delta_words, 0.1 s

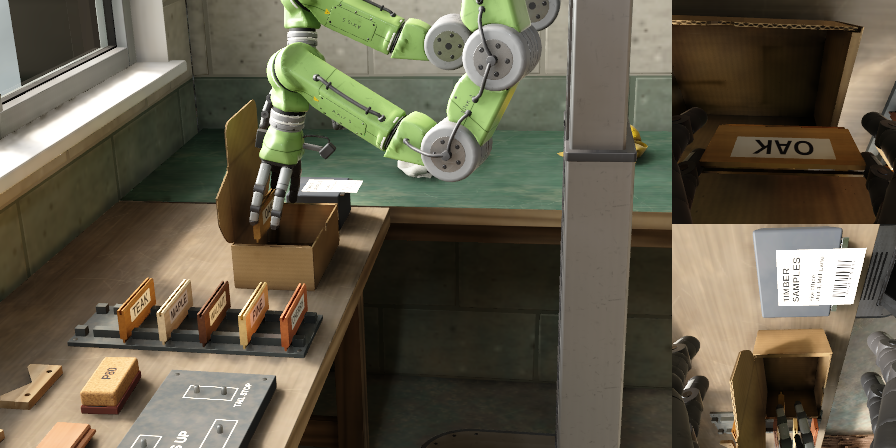R -92 530 2013, -5 97 -25, 98 0 -19, 126, tips 18 -74 147, 18 74 147, -18 74 147, -18 -74 147. L -138 610 1745, -20 98 3, -19 -1 -98, 121, tips 18 68 146, 18 -68 146, -18 -71 146, -18 71 146. Base. Camera 745, -2 35 94, 100 5 0

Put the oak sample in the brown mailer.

R right 0r500500500 L right 6 away 39 tipaway 1 close 1t500500500i500499501m500518504r500483503 B500500500
